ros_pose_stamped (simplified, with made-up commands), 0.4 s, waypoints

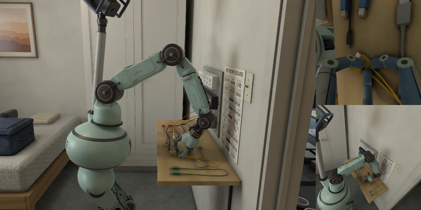R 313 -149 806, -35 42 -84, 54 -64 -55, 13, tips 0 -17 133, 13 6 132, -12 5 132. Base. Camera -144 -1226 1344, 29 93 -23, 96 -30 1
pose: {position: {x: 0.3131, y: -0.1487, z: 0.8055}, orientation: {x: -0.901, y: -0.326, z: 0.096, w: 0.270}}
gripper: {position: 0.0134}
thumb: {thumb_x: 0.0000, thumb_y: -0.0165, thumb_z: 0.1327}
index: {index_x: 0.0129, index_y: 0.0057, index_z: 0.1325}
middle: {middle_x: -0.0125, middle_y: 0.0051, middle_z: 0.1320}
base: {forward: 0.0000, left: 0.0000, turn_left: 0.000}

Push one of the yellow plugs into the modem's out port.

pose: {position: {x: 0.3139, y: -0.1496, z: 0.8014}, orientation: {x: -0.901, y: -0.326, z: 0.097, w: 0.271}}
gripper: {position: 0.0088}
thumb: {thumb_x: 0.0000, thumb_y: -0.0150, thumb_z: 0.1317}
index: {index_x: 0.0094, index_y: 0.0052, index_z: 0.1312}
middle: {middle_x: -0.0066, middle_y: 0.0036, middle_z: 0.1312}
base: {forward: 0.0001, left: -0.0001, turn_left: 0.000}
